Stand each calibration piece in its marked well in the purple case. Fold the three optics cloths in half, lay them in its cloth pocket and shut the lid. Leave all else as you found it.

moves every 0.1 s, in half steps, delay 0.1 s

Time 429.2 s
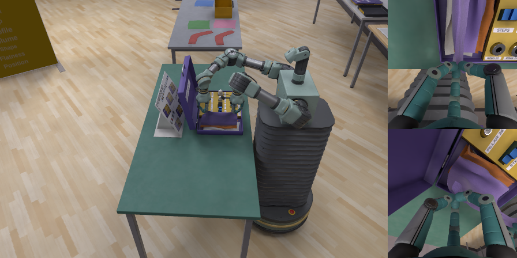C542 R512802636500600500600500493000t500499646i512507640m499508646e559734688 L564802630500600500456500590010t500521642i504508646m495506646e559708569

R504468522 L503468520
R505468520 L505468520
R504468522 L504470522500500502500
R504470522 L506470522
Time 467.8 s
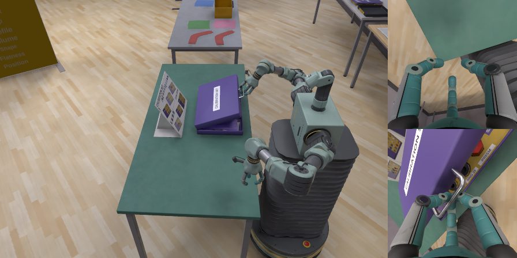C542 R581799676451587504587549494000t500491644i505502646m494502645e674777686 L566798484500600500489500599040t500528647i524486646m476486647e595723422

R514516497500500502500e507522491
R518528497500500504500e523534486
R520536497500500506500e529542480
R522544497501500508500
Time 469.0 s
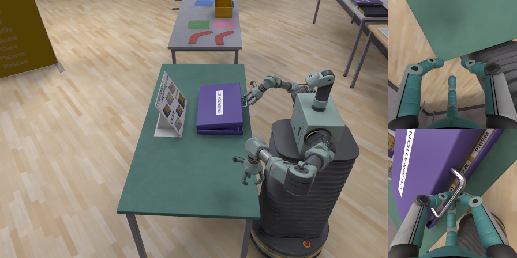C542 R588821676436577505577564494000t500490645i505502646m494502646e691800669 L566798484500600500489500599040t500528647i524486646m476486647e595723422

R506518498500500506500t500508496i485493491m514494491e517506487
R502514498t500501501i498499500m503499500e510502493
R502508500t500498501i498500499m502500500
Rt500505497i489495493m510495494
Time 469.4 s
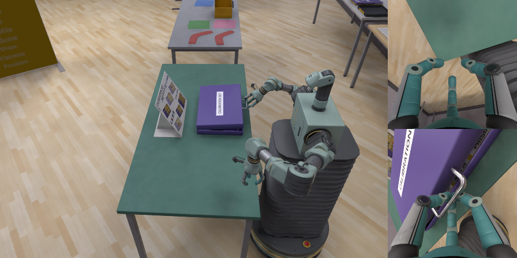C542 R588824676435575505575566494001t500489646i506503648m493503648e693800667 L566798484500600500489500599040t500528647i524486646m476486647e595723422

Rt500513493i480489486m519489486
Rt500516491i476487482m523487482
Ri477487483m523488483
R502496498
R502498498m522488484
R502500498
R502504498
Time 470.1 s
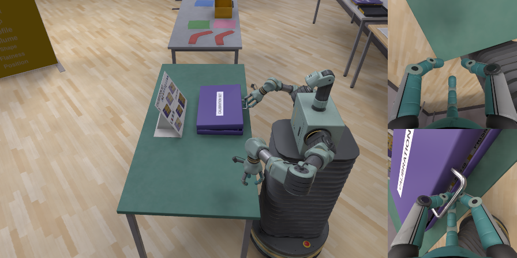C542 R588825676435575505575566494000t500492645i505502647m494502646e694801667 L566798484500600500489500599040t500528647i524486646m476486647e595723422

R504506500e504496502
R504506500e506490504
R504506500e506486506
R502506498e504488506
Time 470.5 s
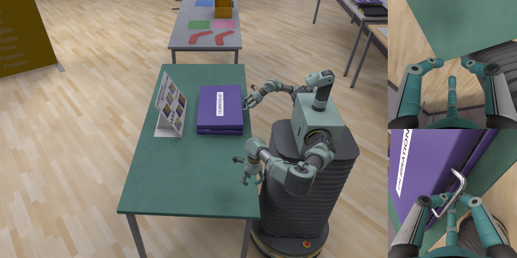C542 R588826676435575505575566495000t500492645i505502646m494502646e695799667 L566798484500600500489500599040t500528647i524486646m476486647e595723422

R502506498
R502506498
R502506500
R502506500
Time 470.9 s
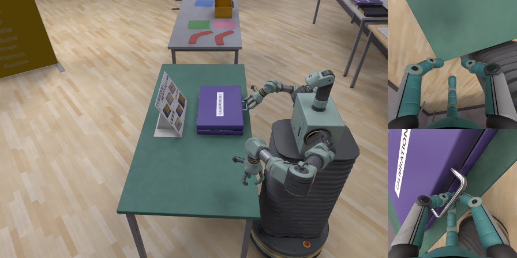C542 R588828676435575505575566494000t500492645i505502647m494502646e695799667 L566798484500600500489500599040t500528647i524486646m476486647e595723422

R502506498
R502506498
R502506500
R502506500
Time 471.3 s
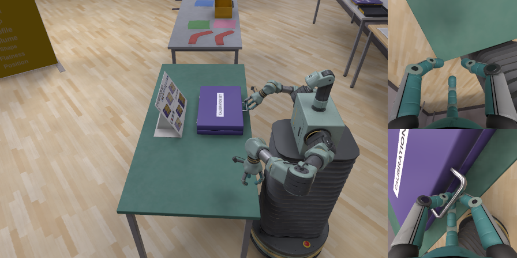C542 R588830676435575505575566494000t500492645i505502647m494502646e695800667 L566798484500600500489500599040t500528647i524486646m476486647e595723422

R502506498
R504506498
R504508498t500514492
R504508500
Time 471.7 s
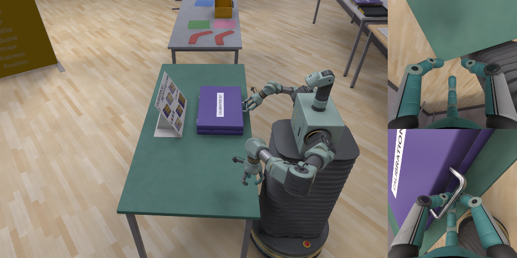C542 R588832675435575505575566495000t500492645i505501646m494501646e696800666 L566798484500600500489500599040t500528647i524486646m476486647e595723422

R502508500
R502506500
Re502496502
hold
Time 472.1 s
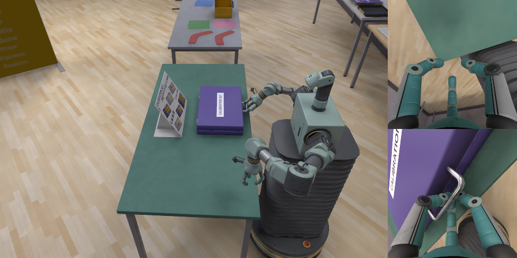C542 R588833676434575505575566495000t500492645i505501646m494501646e696800666 L566798484500600500489500599040t500528647i524486646m476486647e595723422

Rt500513493i479489484m521490485
Rt500507496i487493491m513494491
R502498500t500499500i495498498m504499498
Ri496498498
Rm504499498
Ri496498497
hold
R502494500i497498497m503499497
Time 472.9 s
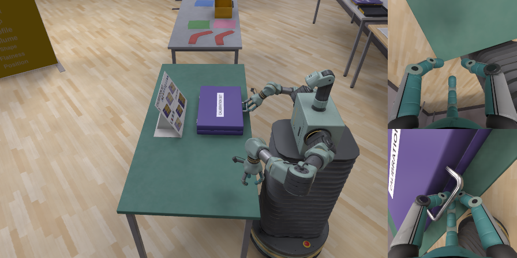C542 R588833676435576505575566494000t500489645i506502647m493502647e696800666 L566798484500600500489500599040t500528647i524486646m476486647e595723422

R502488500500500504500t500497500i502502499m498502499
R504486498500500506500t500491501i511507500m490507500
R506486498501500508500t500488501i515509500m486509500
R506488498501500508500m488508501e516496493
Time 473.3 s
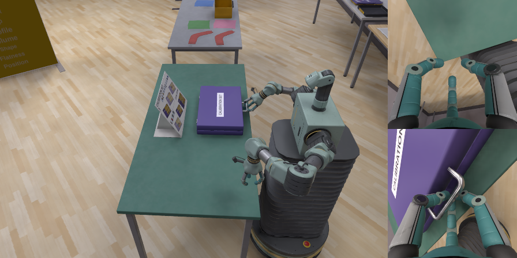C542 R589831676432574505573568494017t500481646i514507646m486507646e697800665 L566798484500600500489500599040t500528647i524486646m476486647e595723422

R506490500501498508500e516490497
R506490500501498508500t500499500i502502500e516486499
R506492500500500506500m500501500e514488499
R506492498500500506500e514488499
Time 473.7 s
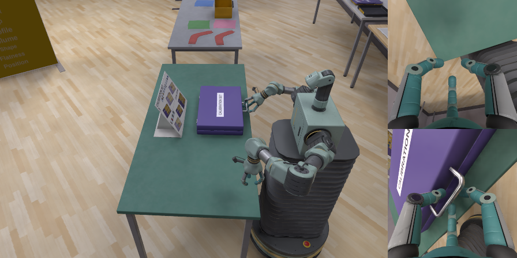C542 R589830676429570505570571495031t500477646i521511646m479511647e700798664 L566798484500600500489500599040t500528647i524486646m476486647e595723422

R508492497500500506500m501500500e514488497
R510492499500500506500i499500500e514488497
R512488499
R514486499
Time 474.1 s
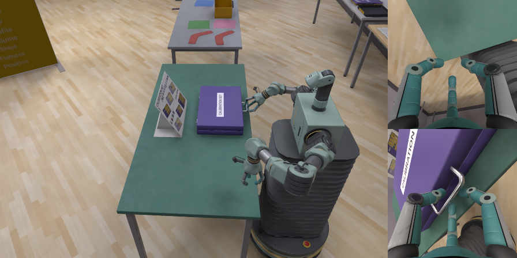C542 R591829675427568505568573495030t500477646i520511646m480511646e703796664 L566798484500600500489500599040t500528647i524486646m476486647e595723422

R518482497
R522478497
R526474496500500498500
R528470498502500496500
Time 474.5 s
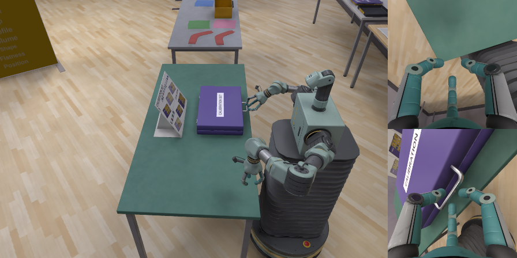C542 R594825675427568505568573495030t500477646i520511646m480511646e706793663 L566798484500600500489500599040t500528647i524486646m476486647e595723422

R528466498499500492500
R526468496499500492500
R518478497500500494500
hold
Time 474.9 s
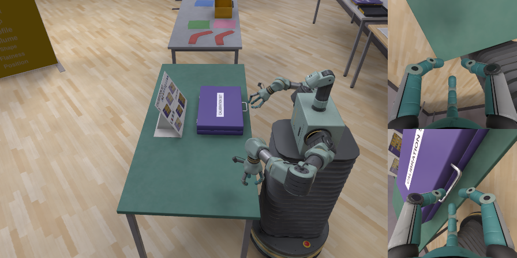C542 R599820675430571505571570495030t500477646i520511646m480511646e709788664 L566798484500600500489500599040t500528647i524486646m476486647e595723422

R502496500
hold
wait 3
R500500500
R498502502
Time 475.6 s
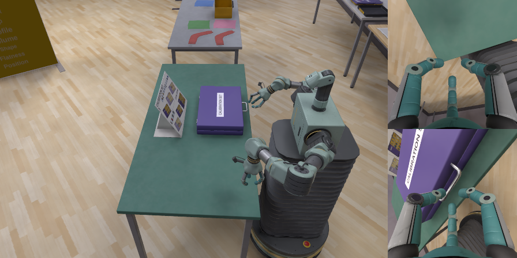C542 R599820675430572505572570495030t500477646i520511646m480511646e709788664 L566798484500600500489500599040t500528647i524486646m476486647e595723422

hold
hold
hold
R502488504500500498500t500496500i504502500m497502500 Lt500503500i503498500m497499500
R503476512500500494500t500488500i511507500m489506500 Lt500511500i510494500m490494500
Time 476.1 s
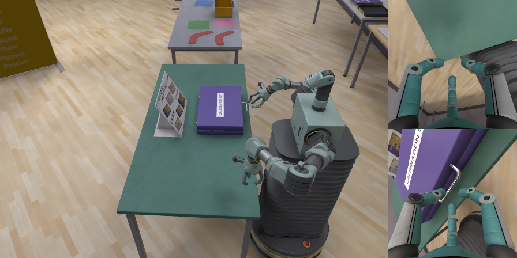C542 R598821675431572505572570495030t500477646i520511646m480511646e708788664 L566798484500600500489500599040t500528647i524486646m476486647e595723422

R503458520499500490500t500480500i517510500m483510500e484466529 Lt500519500i517490500m483490500
R502448524499500488500t500476500i522513500m478513500e480462533 Lt500524500i522488500m479488500
R502442528499500488500t500477500i521512500m479513500 Lt500519500i518490500m483490500
R500440528499500488500
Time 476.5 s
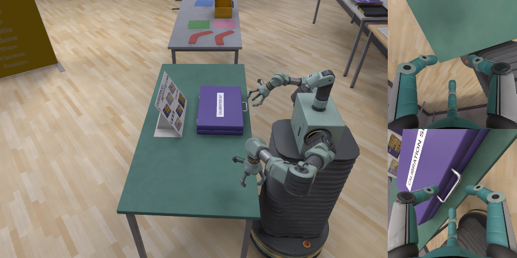C542 R599814679435576505576565495075t500453647i539523647m461523647e705781670 L566798484500600500489500599084t500551647i543475647m457475647e595723422

R500440528499500486500t500492500 Lm495497499
R498440530499500486500
R494442532499500488500
R490444533499500488500m499500500
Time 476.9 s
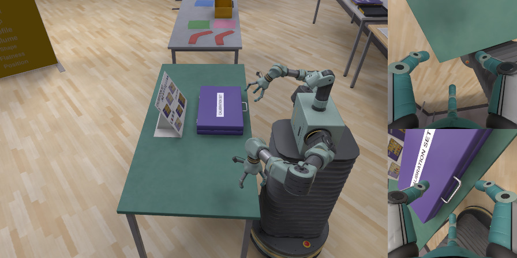C542 R598803685442581504581558494099t500442647i549528646m451529647e700771676 L566798484500600500489500599099t500558647i550471647m450471647e595723422

R488446535499500490500e460464529
R488446535499500488500e456466529
R488444535501500490500e454466527
R488446535501500488500
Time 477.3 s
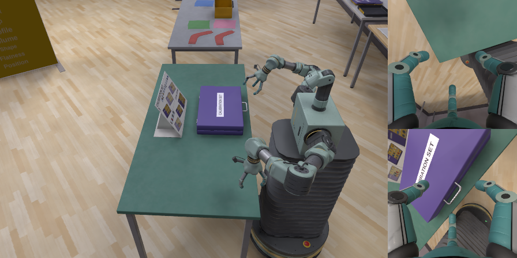C542 R596793692448585504585552494099t500442647i550529646m450529647e692764681 L566798484500600500489500599100t500558647i550471647m450471646e595723422

R488446535499500490500
R488446535499500490500
R490452529499500490500
R492460523499500492500
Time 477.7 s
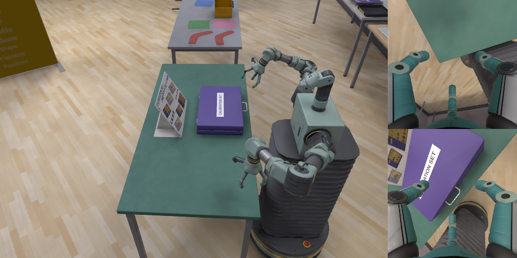C542 R594784698454589503588546494099t500442647i550529646m450529647e684758685 L566798484500600500489500599100t500558647i550471647m450471646e595723422

R495470516500500494500
R497476512502500496500
hold
R500492502
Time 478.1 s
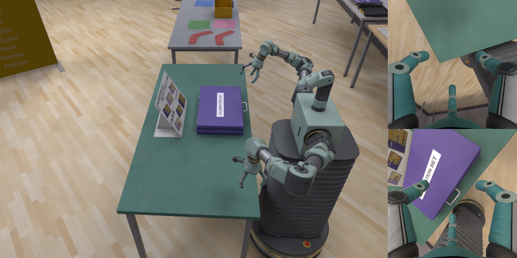C542 R593779702457590503590543494099t500442647i550529646m450529647e680755687 L566798484500600500489500599100t500558647i550471647m450471646e595723422

R502496500
hold
hold
hold
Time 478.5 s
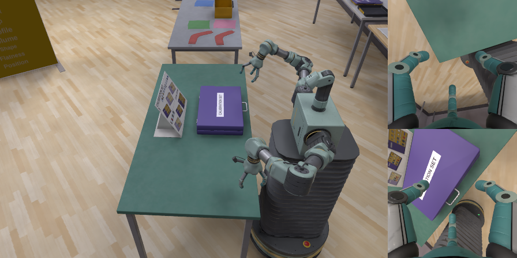C542 R593779702457590503590543494099t500442647i550529646m450529647e680755687 L566798484500600500489500599100t500558647i550471647m450471646e595723422

hold
hold
hold
hold
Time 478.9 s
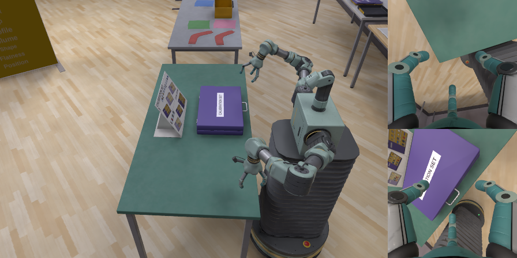C542 R593779702457590503590543494099t500442647i550529646m450529647e680755687 L566798484500600500489500599100t500558647i550471647m450471646e595723422

hold
hold
hold
hold
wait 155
done
